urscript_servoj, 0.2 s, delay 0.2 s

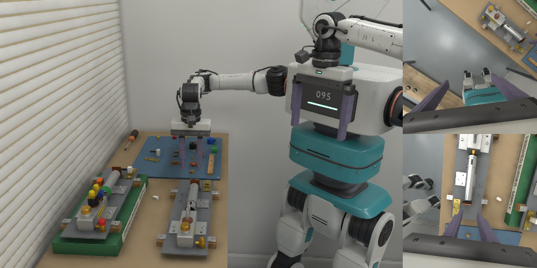R joints 71 67 -67 116 86 -97 2, 402 -317 99, 1 0 -100, 70 -71 1, 42. L joints 127 29 -83 113 130 -98 89, 291 78 324, 0 0 -100, 0 -100 0, 128. Torso joints 398. Base. Camera 1098 562 664, -60 -71 -37, -76 65 0
servoj([1.2434, 1.1767, -1.1734, 2.0240, 1.4935, -1.7015, 0.0377]) # right
rq_move(171) # right
servoj([2.2182, 0.5024, -1.4499, 1.9733, 2.2716, -1.7166, 1.5607]) # left
rq_move(0) # left
set_torso([0.398])
set_base([0.000, 0.000, 0.0000])

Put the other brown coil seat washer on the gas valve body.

servoj([1.1173, 1.5962, -1.1724, 2.1731, 1.5469, -1.5191, -0.1964]) # right
servoj([2.2191, 0.5018, -1.4501, 1.9736, 2.2712, -1.7172, 1.5614]) # left
set_base([0.000, 0.000, -0.0003])
